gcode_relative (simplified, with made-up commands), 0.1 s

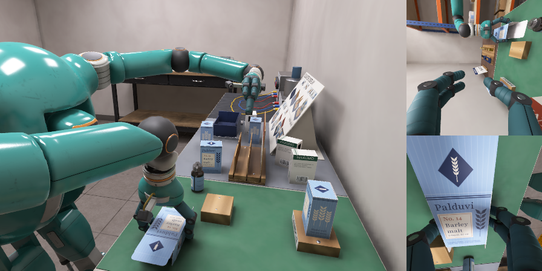R 423 -119 23, -6 21 -98, -100 0 6, 68, tips 0 -57 146, 12 30 149, -12 27 149. L 575 163 250, 0 -98 -17, 1 17 -98, 33, tips 0 26 146, 12 -25 147, -12 -24 147. Base. Camera 599 -563 411, -19 92 -35, 98 21 1

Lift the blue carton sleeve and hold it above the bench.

T1 G91 G1 X-2.3 Y-0.1 Z0.0 A0.0 B0.0 C0.0 S63.6
T2 G91 G1 X0.0 Y0.0 Z0.0 A0.0 B0.0 C0.0 S32.8
